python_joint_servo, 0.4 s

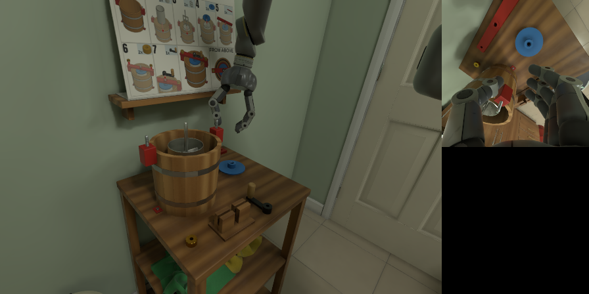R joints -28 56 -33 99 45 54 75, 617 87 209, -1 20 -98, -63 -76 -15, 47, tips 0 -36 176, 30 34 178, 0 34 178, -30 34 178. Torso joints 896. Base. Camera 56 491 438, 75 -51 -42, -54 -84 5
arm.servo_j([-0.487, 0.986, -0.569, 1.719, 0.784, 0.935, 1.314])
arm.gripper.move(0.047)
arm.move_thumb(0.000, -0.036, 0.176)
arm.move_index(0.030, 0.034, 0.178)
arm.move_middle(0.000, 0.034, 0.178)
arm.move_ring(-0.030, 0.034, 0.178)
torso.move(0.896)
base.move(0.000, 0.000, 0.000)

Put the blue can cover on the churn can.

arm.servo_j([-0.434, 1.168, -0.550, 1.590, 0.730, 0.928, 1.275])
